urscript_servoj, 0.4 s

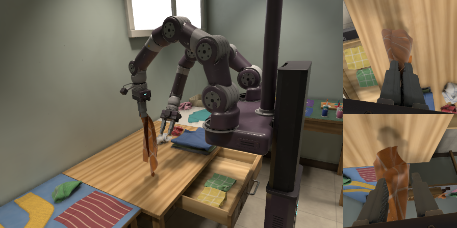R joints -6 46 26 87 69 46 -154, 449 0 997, -7 67 -74, -99 -15 -4, 37. L joints -7 11 39 78 0 51 -107, 469 142 1144, 0 0 -100, 91 -41 0, 8. Torso joints 855. Base. Camera -225 917 1485, 53 -78 -32, -84 -54 -7
servoj([-0.0982, 0.8004, 0.4540, 1.5263, 1.1986, 0.8053, -2.6965]) # right
rq_move(155) # right
servoj([-0.1144, 0.1875, 0.6889, 1.3606, -0.0017, 0.8988, -1.8725]) # left
rq_move(235) # left
set_torso([0.855])
set_base([0.000, 0.000, 0.0000])

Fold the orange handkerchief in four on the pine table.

servoj([-0.1193, 0.8078, 0.4597, 1.5090, 1.2148, 0.8169, -2.7281]) # right
servoj([-0.1073, 0.2009, 0.6832, 1.3505, -0.0009, 0.8979, -2.0623]) # left
rq_move(243) # left
